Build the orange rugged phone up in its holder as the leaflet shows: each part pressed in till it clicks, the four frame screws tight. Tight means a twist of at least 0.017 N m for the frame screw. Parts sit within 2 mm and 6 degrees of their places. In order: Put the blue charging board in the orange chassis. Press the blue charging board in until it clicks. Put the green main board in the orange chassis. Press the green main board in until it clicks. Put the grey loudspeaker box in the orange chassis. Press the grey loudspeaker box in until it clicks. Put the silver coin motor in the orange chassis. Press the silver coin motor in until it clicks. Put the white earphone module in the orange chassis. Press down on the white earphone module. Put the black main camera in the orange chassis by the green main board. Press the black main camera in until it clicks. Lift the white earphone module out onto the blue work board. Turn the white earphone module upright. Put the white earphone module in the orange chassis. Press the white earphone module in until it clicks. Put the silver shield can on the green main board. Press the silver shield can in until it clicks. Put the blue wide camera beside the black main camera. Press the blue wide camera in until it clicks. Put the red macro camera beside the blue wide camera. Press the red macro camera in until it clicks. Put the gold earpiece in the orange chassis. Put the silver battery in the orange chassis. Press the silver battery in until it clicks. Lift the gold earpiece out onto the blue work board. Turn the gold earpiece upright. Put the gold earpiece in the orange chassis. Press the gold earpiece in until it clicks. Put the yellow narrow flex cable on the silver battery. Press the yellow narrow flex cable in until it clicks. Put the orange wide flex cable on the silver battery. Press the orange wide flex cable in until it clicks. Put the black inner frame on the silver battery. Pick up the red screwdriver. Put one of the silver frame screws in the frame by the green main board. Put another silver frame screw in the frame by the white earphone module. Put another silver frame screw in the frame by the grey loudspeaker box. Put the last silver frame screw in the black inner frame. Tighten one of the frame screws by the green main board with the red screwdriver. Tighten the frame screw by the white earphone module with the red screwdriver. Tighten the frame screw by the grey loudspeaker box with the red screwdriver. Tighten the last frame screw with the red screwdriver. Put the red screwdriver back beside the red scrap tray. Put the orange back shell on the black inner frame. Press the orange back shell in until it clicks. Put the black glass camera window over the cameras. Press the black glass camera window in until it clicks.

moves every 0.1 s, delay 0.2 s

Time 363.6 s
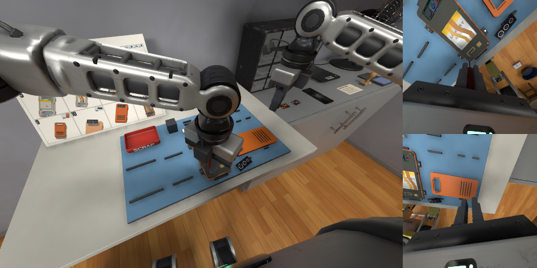C547 R557570341500600500570500571011e611534297 L508585299500600500582500442012e437515291 E485547

L500487505500487500500
L499489510500473500500
L500492514500459500500e501490498
L500494515500450500500e504489498
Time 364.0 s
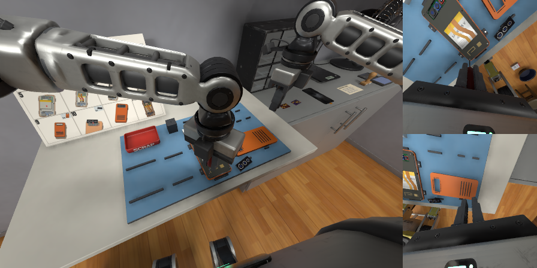C547 R557570341500600500570500571011e611534297 L507582299500600500586500450012e437514291 E485547

L500496514500446500500e505490498
L500498514500445500500e505494499
L500498514500445500500e505494499
L500498513500445500500e506492498
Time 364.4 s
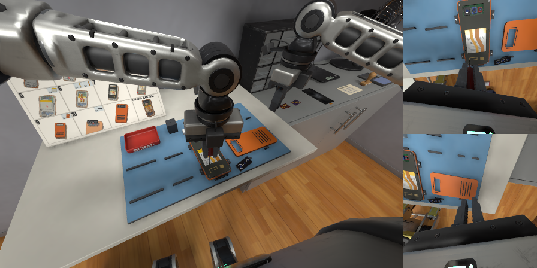C547 R557570341500600500570500571011e611534297 L507579305500600500598500518012e438510290 E485547

L500498513500445500500e506492498
L500499513500445500500e507492498
L500499513500445500500e508492498
L500500513500445500500e508493498
